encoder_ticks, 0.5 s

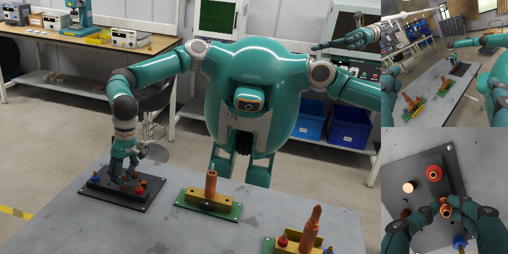R joints 71 55 -46 81 -107 96 -129, 562 -285 64, 6 -1 -100, 96 -26 6, 11, tips 0 -15 146, 12 12 148, -12 14 148. L joints 40 75 90 144 -39 93 -64, 132 241 450, 67 -72 -19, -73 -59 -34, 126, tips 0 75 145, 12 -74 147, -12 -74 147. Torso joints 469. Base. Camera 1267 120 681, -85 -25 -47, -31 95 6
2859,2677,1519,2970,836,3138,579,11,0,-15,146,12,12,148,-12,14,148,2502,2899,3076,3682,1601,3104,1324,126,0,75,145,12,-74,147,-12,-74,147,469,0,0,2048

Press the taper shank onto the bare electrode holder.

2887,2686,1527,2976,855,3169,586,0,0,0,139,12,3,143,-12,2,142,2502,2899,3077,3682,1601,3104,1324,126,0,75,145,12,-74,147,-12,-74,147,469,0,0,2048
